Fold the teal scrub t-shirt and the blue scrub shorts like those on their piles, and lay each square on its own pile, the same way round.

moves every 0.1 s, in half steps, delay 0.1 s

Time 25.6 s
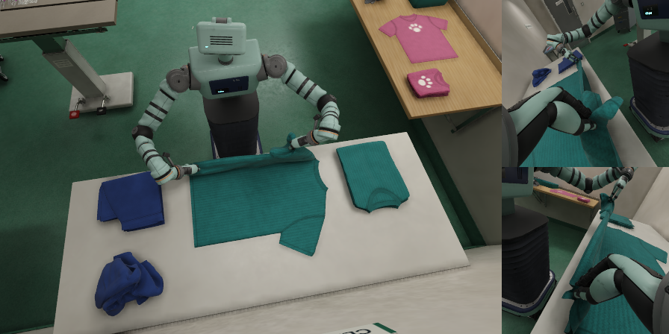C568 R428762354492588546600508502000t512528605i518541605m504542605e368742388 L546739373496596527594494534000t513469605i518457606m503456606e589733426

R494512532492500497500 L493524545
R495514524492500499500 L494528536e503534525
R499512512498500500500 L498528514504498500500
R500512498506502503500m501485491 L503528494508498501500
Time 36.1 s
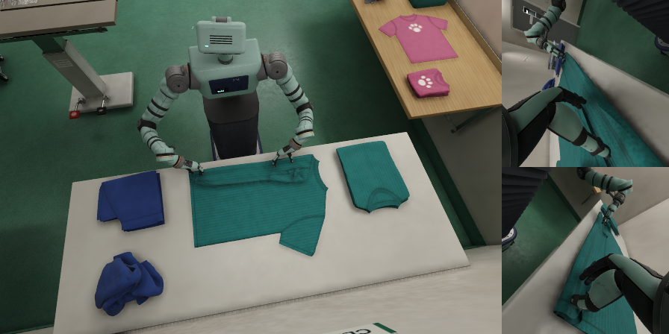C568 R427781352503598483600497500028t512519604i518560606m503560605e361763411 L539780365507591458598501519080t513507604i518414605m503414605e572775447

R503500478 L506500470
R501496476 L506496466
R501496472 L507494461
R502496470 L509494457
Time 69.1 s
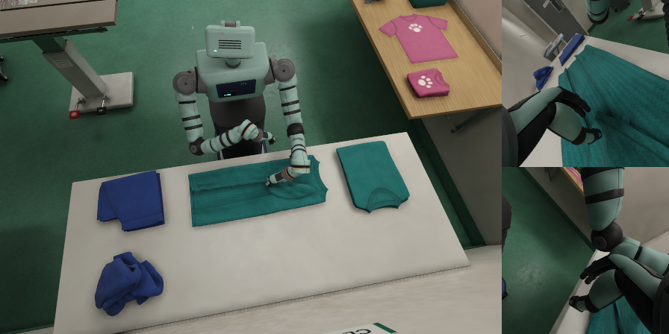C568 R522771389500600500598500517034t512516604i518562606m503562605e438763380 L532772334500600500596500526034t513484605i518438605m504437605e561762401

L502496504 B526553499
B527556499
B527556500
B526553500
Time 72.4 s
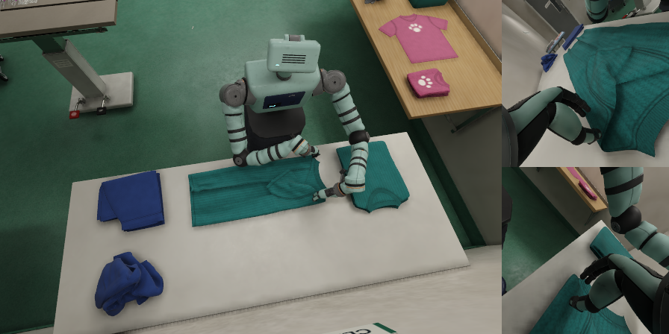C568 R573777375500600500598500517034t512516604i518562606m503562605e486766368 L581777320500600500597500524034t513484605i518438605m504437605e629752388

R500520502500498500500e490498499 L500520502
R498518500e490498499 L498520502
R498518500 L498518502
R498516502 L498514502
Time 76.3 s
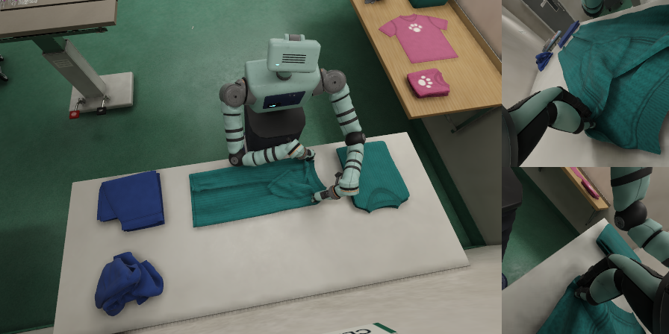C568 R569783374502600500598498518001t512529604i517541605m503544606e478768368 L578783319503600500597497523000t513467605i517453605m504456605e626754387

R478470499t507541475i498476485 L476468499500500496500
R478472499500500496500m501483490 L476472499
R476474497 L476472497500500496500
R474474497500500498500 L474472497
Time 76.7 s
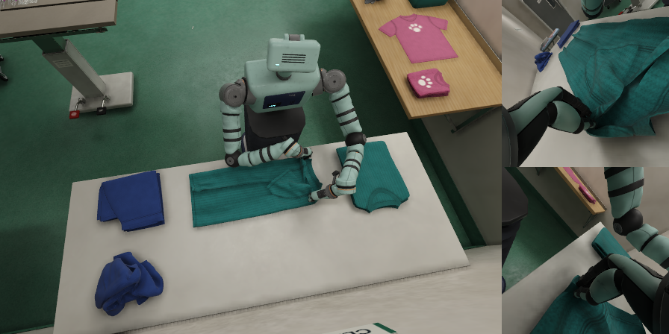C568 R564777373506600501598494518001t512529605i517541605m504543606e474766366 L573777318505600501597495523000t513467605i517453605m504456605e623750383

R472474497500500496500 L474472499500500498500
R472474497502500496500e478496499 L474474499500500496500
R474474497 L472474499
R474478497500500498500 L474476497500500498500
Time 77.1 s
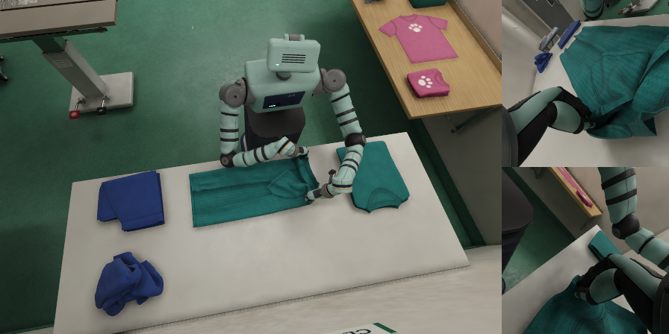C568 R559771372508600502598492518001t512529605i517541605m504543607e469764365 L567771317508600501597492523000t513467605i517453605m504456605e620746380

R476480497500500496500 L476480497500500498500
R480484500 L480484500500500498500
R484488500 L484488500500500498500
L492492501
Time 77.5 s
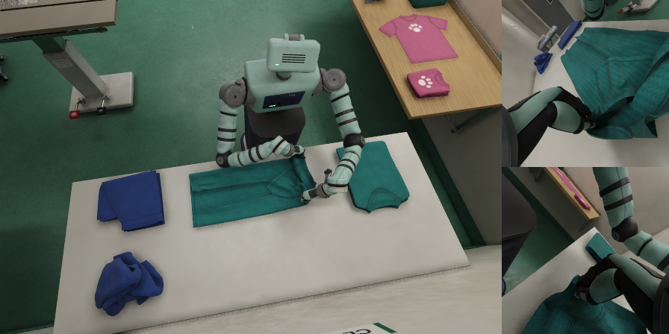C568 R554768371510599502598490518001t512529605i517541605m504543607e465762365 L563768317510600501597490523000t513467605i517453605m504456605e618743378

R498496502
hold
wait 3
R502498502
hold
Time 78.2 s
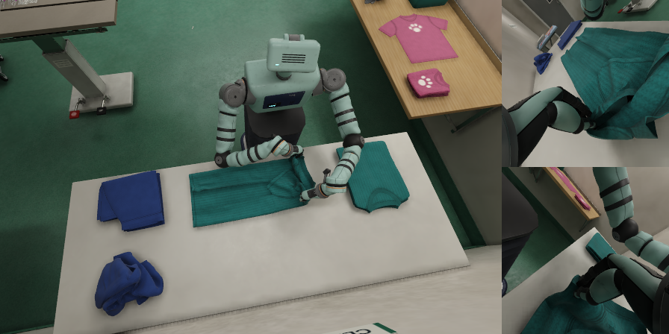C568 R553767371510600502598490518001t512529605i517541605m504543607e464762365 L562767316510599501597490523000t513467605i517453605m504456605e617743377

hold
hold
R492490501500500498500 L492490501500500498500
R484482500 L484482500
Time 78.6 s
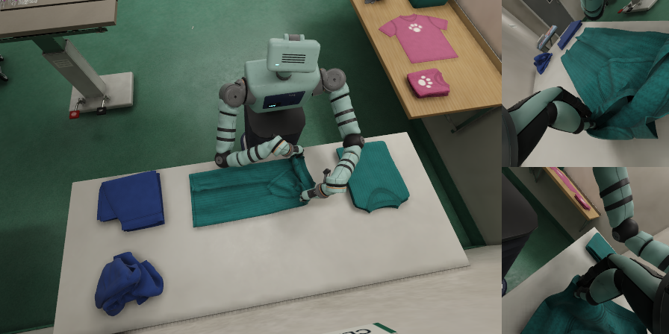C568 R553767371510599502598490518001t512529605i517541605m504543607e464762364 L562767316510599502597490523000t513467605i517453605m504456605e617743377

R476474497500500498500 L476474497500500498500
R470470496500500496500 L470468496500500496500
R464466496500500496500e470488498 L466464496500498496500
R462462497500500496500 L462460495500500496500
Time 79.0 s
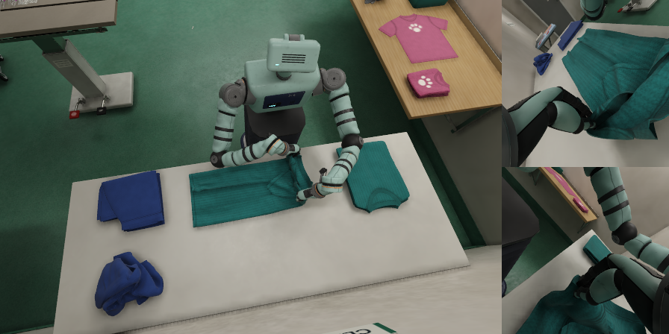C568 R547761370513599502598487518001t512529605i517541605m504543607e457759364 L555761315513599502596487523000t513467605i517453605m504456605e612737373

R462460497 L462460495500500496500
R462460495500500496500 L462460495500500496500
R462462495 L462460495
R462462497502500496500 L464460496498500496500
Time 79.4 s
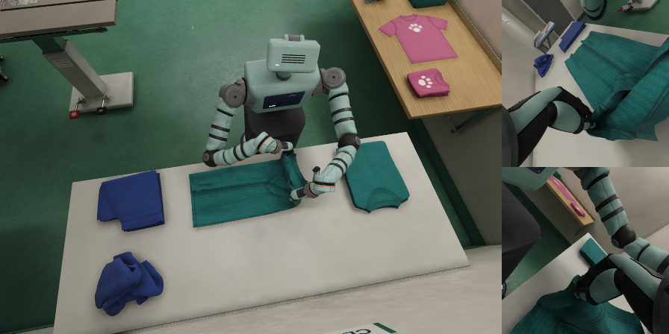C568 R539753369516599502597484518001t512529605i517541605m504543607e451754363 L548753313516599503596484523000t513467605i517453605m504456605e606731370

R462462495502500496500e467482506 L464460496
R462462495500500496500e469484506 L464460496500500496500
R466464496e471482507 L468462496500500496500
R472468497500500498500 L470466498
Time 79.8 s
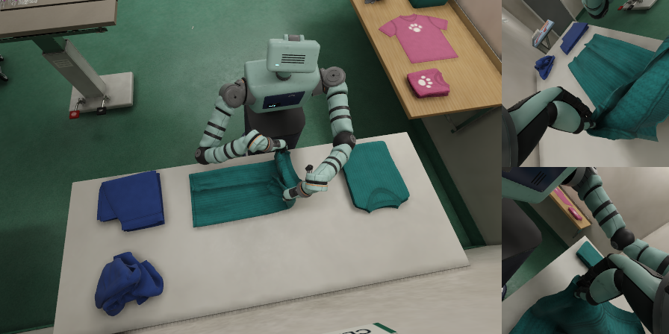C568 R530744367519598503597481517001t512529605i517541605m504543607e441748364 L539744311519598504595481523000t513467605i517453605m504456605e595721367

R478474499 L476472499500500498500
R484480500502500498500 L484480500
R492488501 L494488501
L502494502498500500500
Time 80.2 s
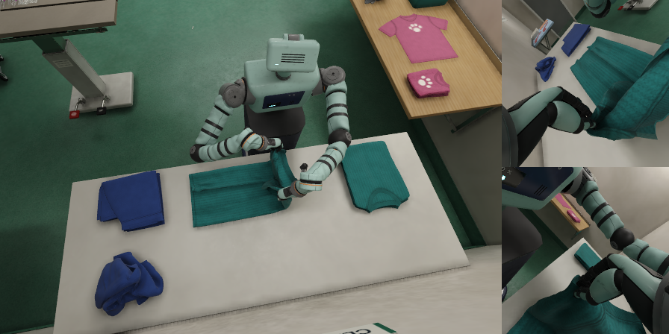C568 R526740367521598504596479517001t512529605i517541605m504543607e438746365 L534740311520598504595479522000t513467605i517453605m504456605e590716367

hold
hold
R502496502
hold
hold
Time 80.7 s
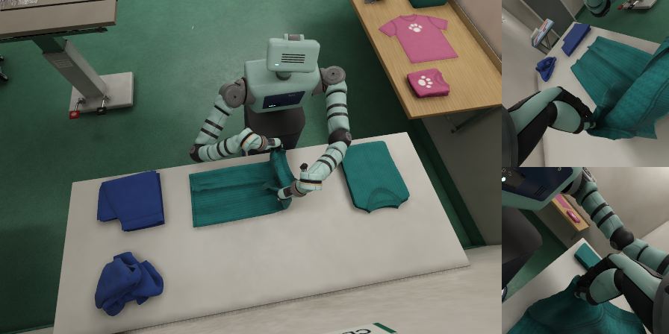C568 R526740366520598504596479517001t512529605i517541605m504543607e437746365 L535740311520598503595479523000t513467605i517453605m504456605e590716367

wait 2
L503496504
R504498502 L505496505
R506498503 B500498500
R506496503 L506498503 B500497500
R506496503 L505498505 B500497500
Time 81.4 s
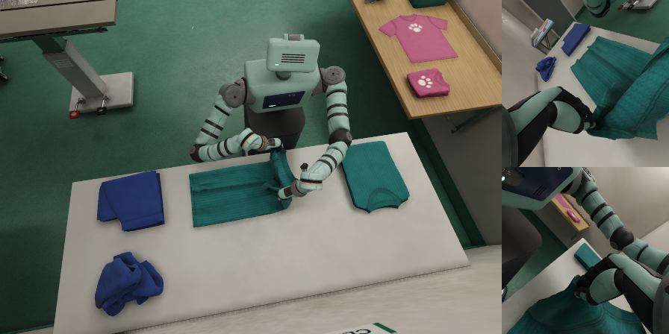C568 R526741367520598504596479517001t512529605i517541605m504543607e438746365 L535740311520598503595479523000t513467605i517453605m504456605e591716366

R507498505 L509496505 B500496500
R511498505 L511496505 B500495500
R512496503 L511496505 B500495500
R512496503 L511496505 B500495500
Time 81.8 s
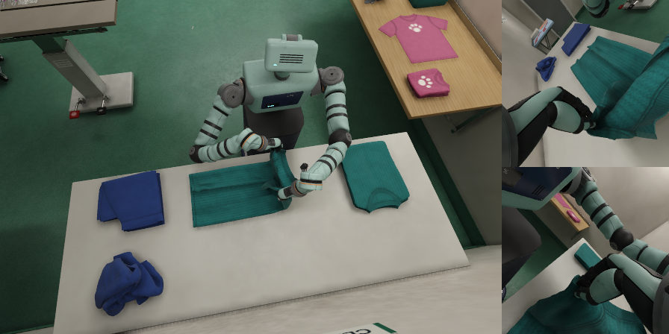C568 R526741367520598504596479517001t512529605i517541605m504543607e437746364 L535740311520598503595479523000t513467605i517453605m504456605e591717366

R513496506 L513496506 B500493500
R515496506 L517496506 B500492501
R515498506 L515498506 B500492501
R518498504 L517498506 B500492500
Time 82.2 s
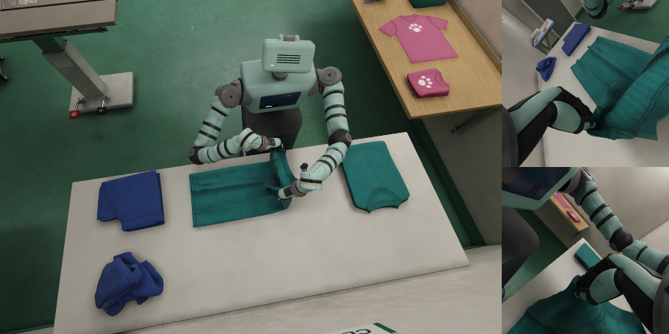C568 R526740367520598504596479517001t512529605i517541605m504543607e437745361 L535740311520598503595480523000t513467605i517453605m504456605e591718366

R522496505 L522496505 B500491500
R521496507 L521496507 B500490500
R521498507 L521496507502500500500 B500489500
R521498507 L521496507 B500489500
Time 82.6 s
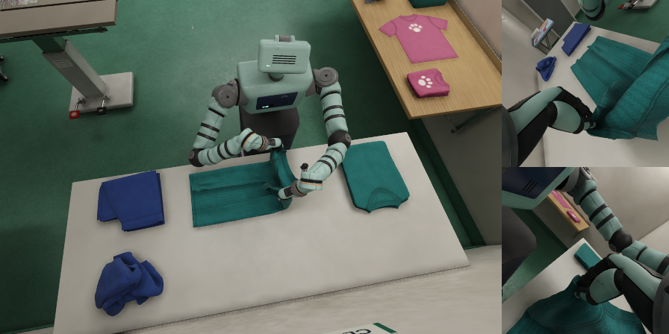C568 R526740367520598504596479517001t512529605i517541605m504543607e437745359 L535740311520598503595479523000t513467605i517453605m504456605e591719366

R521496507e527508491 L521498507 B500488500
R523496507 L525498507 B500487501
R525496507 L525496507 B500487501
R525496507 L525496507 B500487500
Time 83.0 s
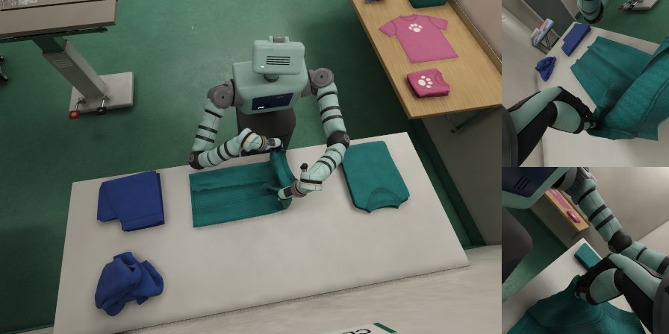C568 R526740367520598504596479517001t512529605i517541605m504543607e437745355 L535740311520598504595479523000t513467605i517453605m504456605e590720365

R527498507 L527496507 B500487500
R529498508 L527496507 B500486500
R529496508 L529496508 B500485500
R527496507 L529498508 B500485501
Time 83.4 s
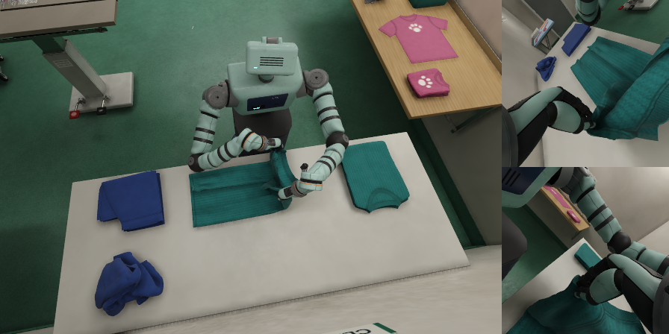C568 R526741367520598504596480517001t512529605i517541605m504543607e437745352 L535740311520598504595480523000t513467605i517453605m504456605e589721365

R527498507 L529498508e515512506 B500485501
R529498508 L529496508 B500484500
R531496508 L529496508 B500484500
R531496508e534506498 L529498510 B500484501
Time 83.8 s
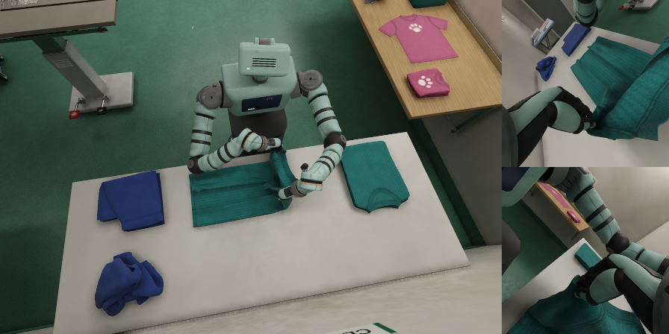C568 R526741367520598504596480518001t512529605i517541605m504543607e437744349 L535740311520598504595480523000t513467605i517453605m504456605e587722366

R531496508 L531496510 B500483501
R531496508 L533496508 B500483500
R529498508 L531498508 B500484500
R531498508 L531496508 B500483500
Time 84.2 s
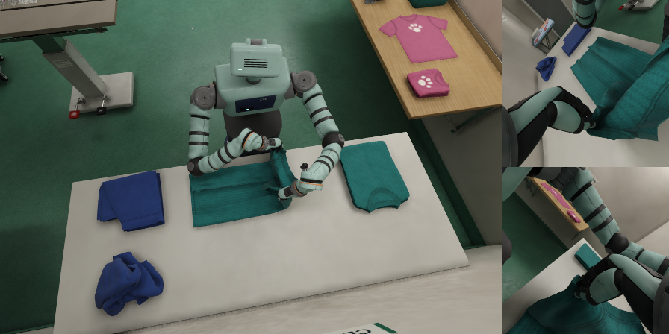C568 R526740366520598504596480518001t512529605i517541605m504543607e437744346 L535740311520598504595479523000t513467605i517453605m504456605e585723367

R533496508 L531496508 B500483500
R531496508 L529496508 B500483501
R531496508 L531496508 B500483501
R531496510e534506504 L531498508 B500483500
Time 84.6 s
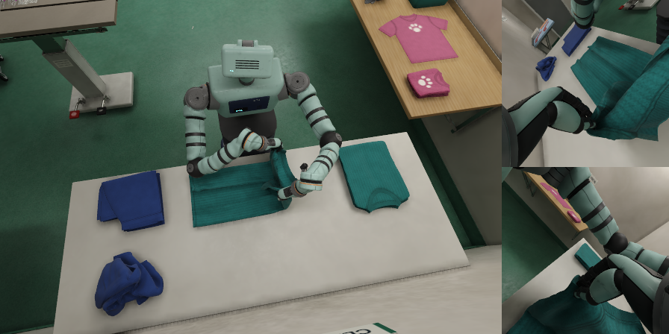C568 R526740366520598504596480518001t512529605i517541605m504543607e437743345 L535740311520598504595479523000t513467605i517453605m504456605e583723368

R531498508 L533498508 B500483500
R531498508 L531496508 B500483501
R529496508 L529496508 B500483501
R529496508 L529496508 B500483500
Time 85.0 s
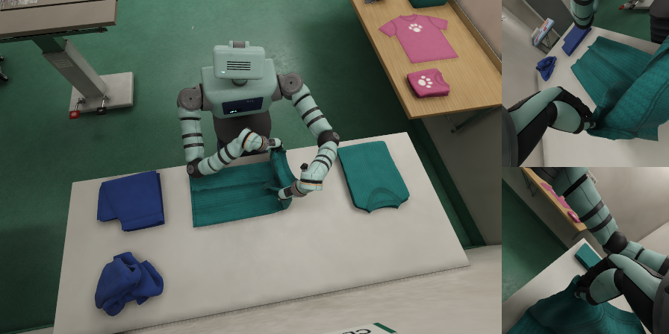C568 R526740367520598504596480518001t512529605i517541605m504543607e436742344 L535740311520598504595479523000t513467605i517453605m504456605e579724370

R529498508 L529496508 B500484500
R529498508 L529496508 B500484500
R529496508498502498500 L529496508 B500484501
R527496507 L527496507500502498500 B500484501
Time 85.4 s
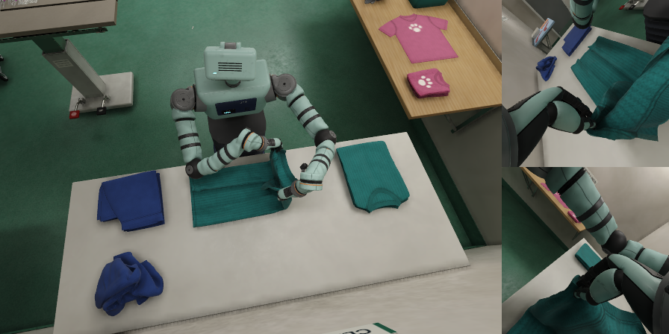C568 R526741366520598505596480518001t512529605i517541605m504543607e436741343 L535740311520598504595480523000t513467605i517453605m504456605e577723371

R525496507 L527496507 B500485500
R525496507500500500500e527502509 L525498507 B500485500
R525498507 L525498507 B500486500
R525498507 L525496507e507508507 B500486501
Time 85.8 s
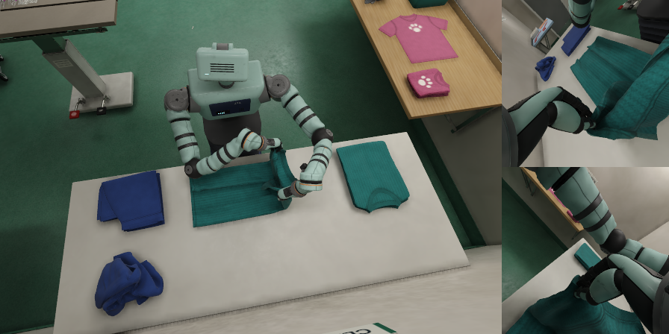C568 R525740366520598504596479518001t512529605i517541605m504543607e435741343 L535740311521598504595479523000t513467605i517453605m504456605e574723372

R525496507 L523496507 B500486501
R521496507 L521496507 B500487500
R519496506 L521496507 B500487500
R521496507 L521496507 B500488500
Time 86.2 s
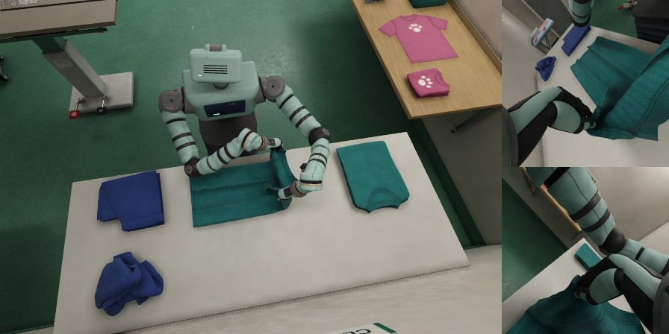C568 R525741366520598504596480518001t512529605i517541605m504543607e434740344 L535740311521598504595479523000t513467605i517453605m504456605e570724373

R519496506 L519496506 B500489500
R519496506 L519496506 B500489500
R517498506 L517496506 B500489501
R516498504 L516496504 B500490501
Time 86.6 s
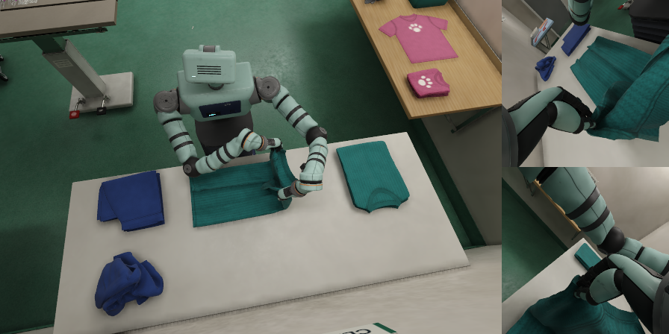C568 R526740367520598504596480518001t512529605i517541605m504543607e434739344 L535740311521598504595479523000t513467605i517453605m504456605e568723374

R514496504 L514496504 B500491500
R513496506 L513496506 B500491500
R513496506 L513498506 B500492500
R511496505 L511498505 B500493500
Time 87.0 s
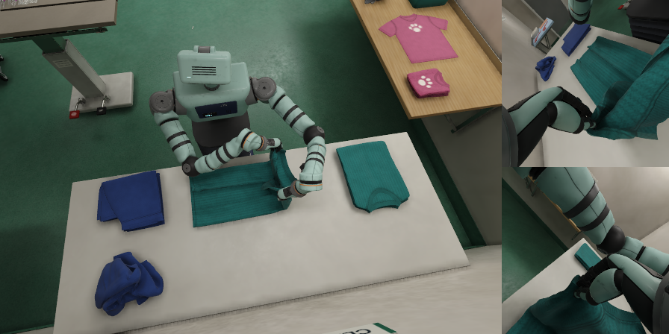C568 R525741366520598504596479518001t512529605i517541605m504543607e433738345 L535740311521598504595479523000t513467605i517453605m504456605e565723375

R510498503 L509496505 B500493500
R508496503 L510496503 B500494500
R506496503 L508496503 B500495500
R506496503 L505496505 B500496500
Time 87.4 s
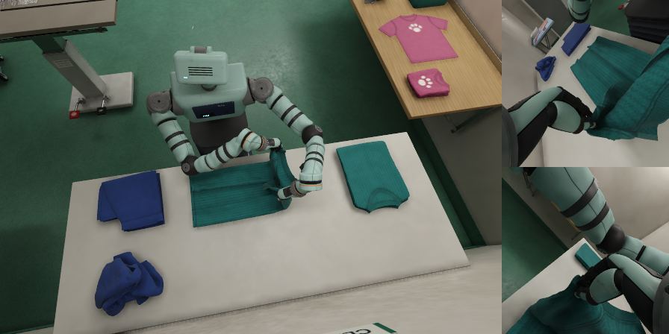C568 R525740366520598504596479518001t512529605i517541605m504543607e432737345 L535740311521598504595479523000t513467605i517453605m504456605e563723375

R505496505 L503496504 B500497501
R503496504 L502496502 B500497500
L502496502
R498496502 B500499500
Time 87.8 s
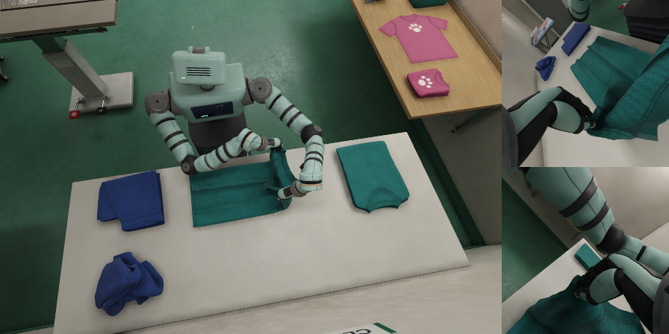C568 R525740367520598504596479518001t512529605i517541605m504543607e431737345 L535740311521598504595479523000t513467605i517453605m504456605e562723376

hold
R500498502
hold
hold
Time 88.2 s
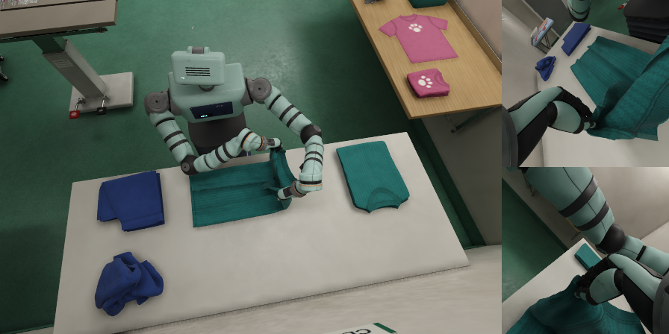C568 R525741366520598504596479518001t512529605i517541605m504543607e431737345 L535740311521598504595479523000t513467605i517453605m504456605e562723376

hold
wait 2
R490482501500500498500e489482489 L490482501500500498500
R480464500e479462475 L482464500
R470452498500500496500e470448468 L472452499500500496500
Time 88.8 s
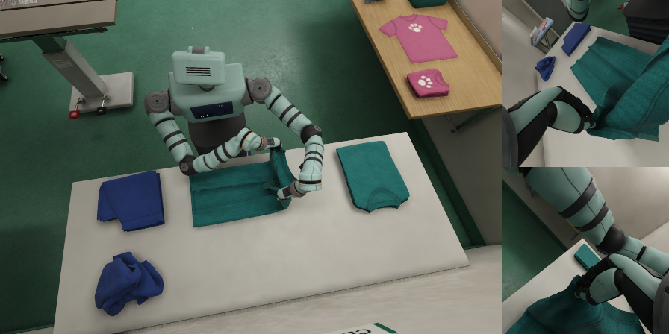C568 R524737366521598504596478518001t512529605i517541605m504543607e429732343 L533737311522598504595478523000t513467605i517453605m504456605e561720374

R464448498501500494500e460440465 L466448496501500494500
R458446495501500494500e455444470 L462446495501500494500
R456450495501500494500e458466479 L458450497501500494500
R456458497503500494500 L456458495501500494500
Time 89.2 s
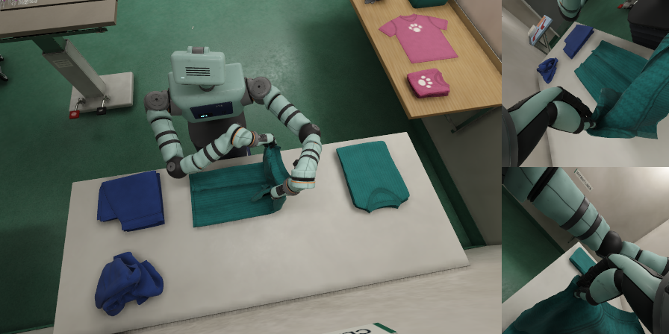C568 R516727365525597504595475518001t512529605i517541605m504544607e422722337 L526727309525597505594474523000t513467605i517453605m504456605e558713371

R456468497503498494500 L456468495500500496500
R455478493501500494500 L456478495501500494500
R454488494501500494500 L456488495501500494500
R454502494501500494500 L454500494499500494500
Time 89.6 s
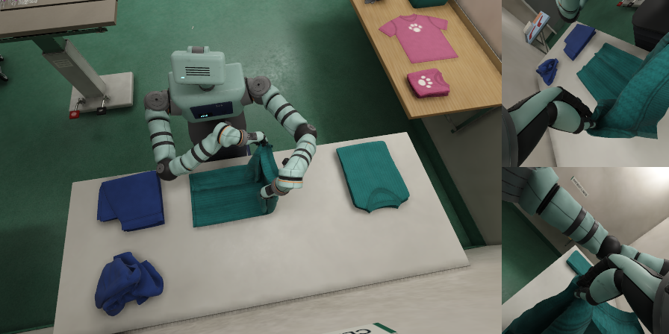C568 R507722363530595505594470517001t512529605i517541605m504544607e413720334 L517722308530595506593470522000t513467605i517453605m504456605e552707367

R454514494501500492500 L452512494501500492500
R454526494503500492500 L455526493501500490500
R452538494503498492500 L455538493501500490500
R455546493501498494500 L452544494501500492500
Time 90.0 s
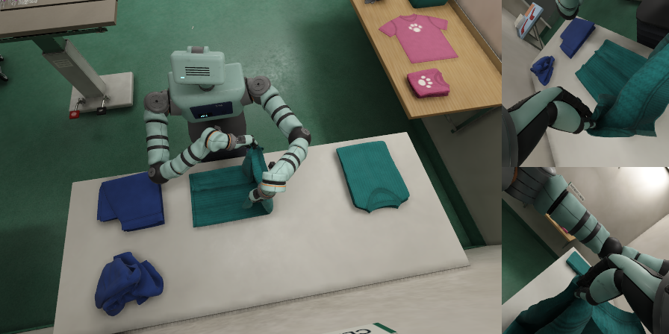C568 R497726362536593506592464517001t512529605i517541605m504544607e402728333 L507726306536593507590463522000t513467605i517453605m504456605e546707363

R455548493501500494500e447568518 L452546494501500492500
R456544495501500494500 L454544494501500492500
R456540495501500494500 L456540495501500492500
R456540495500500496500 L456538495501500492500e458526483
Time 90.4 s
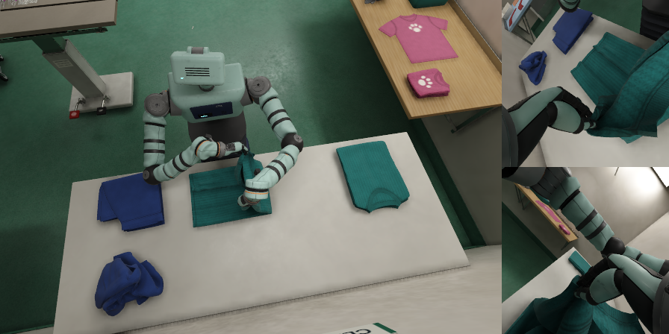C568 R488737360541591507590459517001t512529605i517541605m504544607e390742336 L497737304542590508588457522000t513467605i517453605m504456605e539712359

R458538497500500496500 L458538495501498492500e458528485
R458538495500500496500 L459538493499498494500
R459540493502500496500 L459538493499500494500
R458540495502500496500 L458540495501500492500
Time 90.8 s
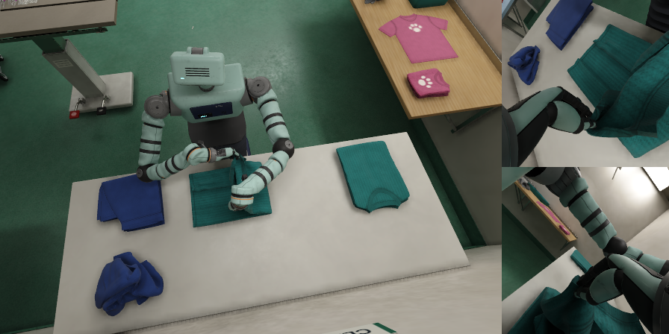C568 R478746358544589508588455516001t512529605i517541605m504544607e378752343 L488746302547588509585452522000t513467605i517453605m504456605e531717356

R460538495500500496500 L458538497501500492500
R464536496500500496500 L462534497499500494500
R468532496 L468532496498500496500
R476526499500498498500e474520533 L476526497500500496500
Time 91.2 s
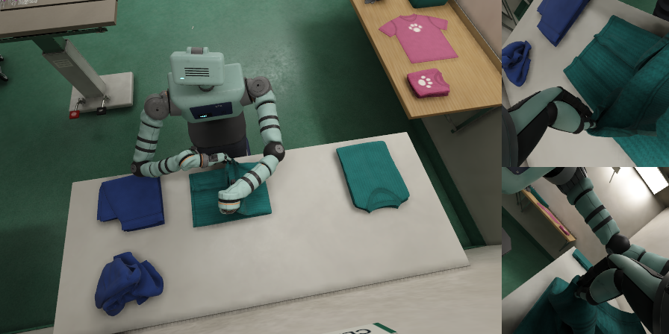C568 R469755356547588509586452516001t512529605i517541605m504544607e366760351 L479755300552585510582447522000t513467605i517453605m504456605e522721354

R482520500 L482518500
R492508501 L492508503498500498500
hold
L502496502
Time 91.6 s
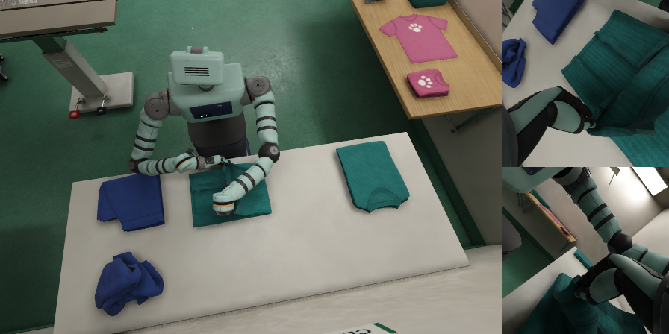C568 R466759356548587509586451516001t512529605i517541605m504544607e361763357 L476759299554584510581445522000t513467605i517453605m504456605e517723353

hold
hold
R500498502
hold
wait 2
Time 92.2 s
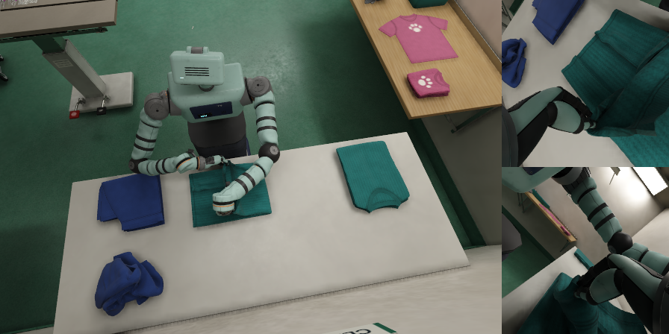C568 R466759356548588509586452516001t512529605i517541605m504544607e361762357 L476759299554584510581446522000t513467605i517453605m504456605e517723353

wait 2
B500492500
B500478500
B500466500
B500463500
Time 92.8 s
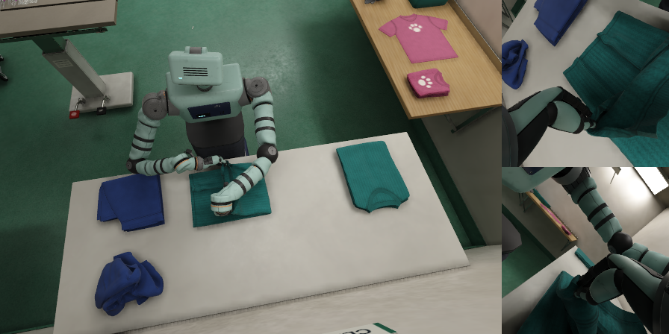C568 R462759355547588509586452517001t512529605i517541605m504544607e357762356 L472759298553584510581446522000t513467605i517453605m504456605e512723353

B500470500
B500485500
hold
hold
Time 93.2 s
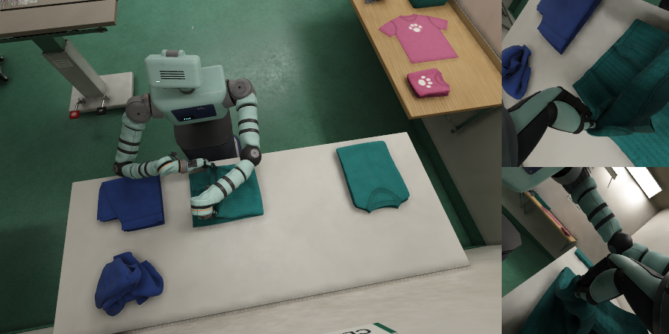C568 R449759353548587509586451516001t512529605i517541605m504544607e345763353 L459759296554584510581445522000t513467605i517453605m504456605e501723350

hold
hold
hold
hold
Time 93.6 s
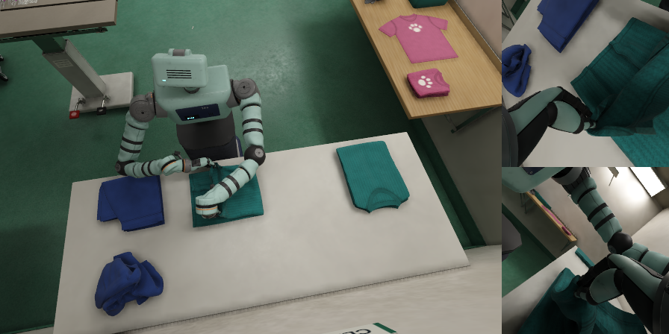C568 R450759353548587509586452516001t512529605i517541605m504544607e345762354 L460759296554584510581445522000t513467605i517453605m504456605e500723350

hold
hold
hold
hold
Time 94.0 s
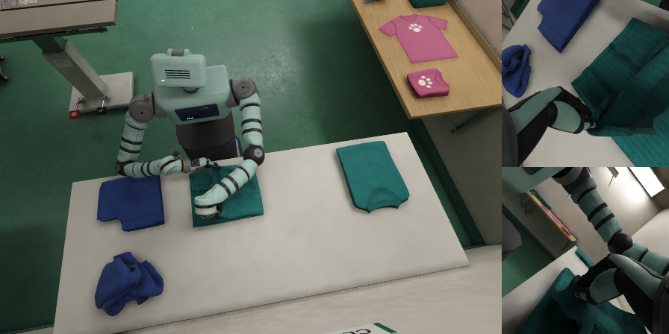C568 R450759353547588509586452516001t512529605i517541605m504544607e345762354 L460759296554584510581446522000t513467605i517453605m504456605e500723350

R496502502 L496502502500500498500
R494508501500500498500 L494508501500498496500
R490512501500500496500 L492512501498498496500
R488516499500500496500 L488514501499498494500
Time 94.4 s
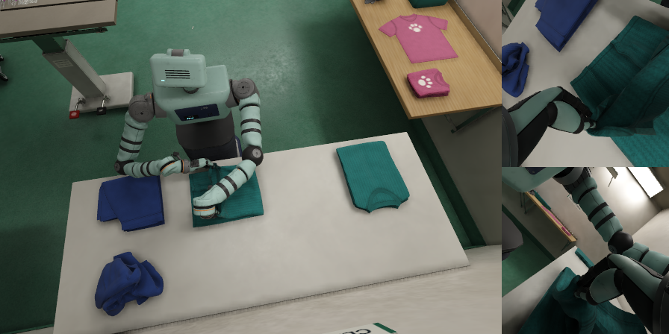C568 R448761353549587509585450516001t512529605i517541605m504544607e343764356 L459761296556583510579444523000t513467605i517453605m504456605e498723350

R488520499500500496500 L486518498499498492500
R488522501500500496500 L486522498499498492500
R488522501500500496500 L488524499499496494500
R488522501500500496500 L488524501499496494500
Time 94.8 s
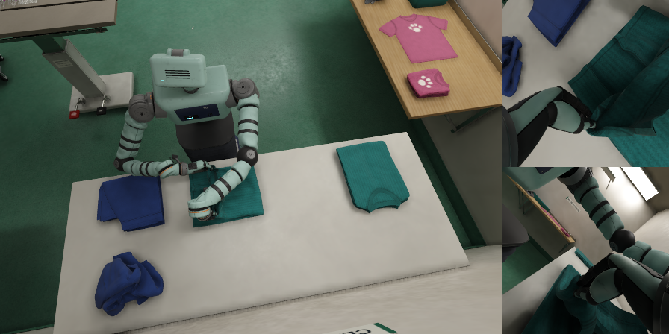C568 R446766352551585510584448516001t512529605i517541605m504544607e340766361 L456766295560579511576440524000t513467605i517454605m504456605e494724350

R490524501500500496500 L490524501497496494500
R490524501500500496500 L492522501495496493500
R492522501500500496500 L492520501497496494500
R492520501500502496500 L494518501497496494500
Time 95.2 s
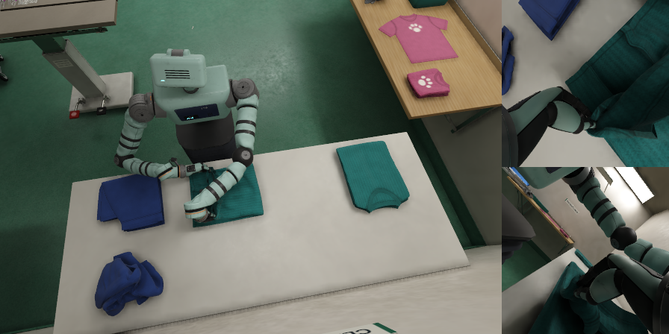C568 R443772352554583510582445516001t512529605i517541605m504544607e337769367 L453772294563576512572436528000t513467605i517454605m504456605e489726350

R494516501 L494516501
R498510502500500498500m501482489 L496510502498498498500
R500504502 L500504504
hold
